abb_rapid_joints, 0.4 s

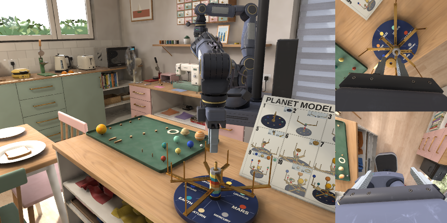R joints -19 6 15 91 -18 94 34, 353 -130 1248, 0 0 -100, 0 -100 0, 110. L joints 81 44 -50 43 42 84 92, -26 789 1017, 0 -1 -100, -43 90 -1, 30. Torso joints 577. Base. Camera -215 1416 1317, 45 -85 -29, -89 -46 -3
T_ROB_R: MoveAbsJ [-18.7,6.1,14.6,91.0,-18.1,94.3,33.8], vmax, fine, tool0;
T_ROB_R: g_MoveTo 110.0;
T_ROB_L: MoveAbsJ [81.2,44.5,-50.4,43.2,41.5,84.5,92.2], vmax, fine, tool0;
T_ROB_L: g_MoveTo 29.9;
Set_torso [576.7];
Set_base [0.0,0.0,0.0];

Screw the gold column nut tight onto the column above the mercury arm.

T_ROB_R: MoveAbsJ [-18.7,6.1,14.6,91.0,-18.2,94.3,33.8], vmax, fine, tool0;
T_ROB_L: MoveAbsJ [86.2,47.0,-49.7,36.3,43.7,87.3,97.3], vmax, fine, tool0;
T_ROB_L: g_MoveTo 0.4;
Set_base [-0.1,-0.1,0.0];
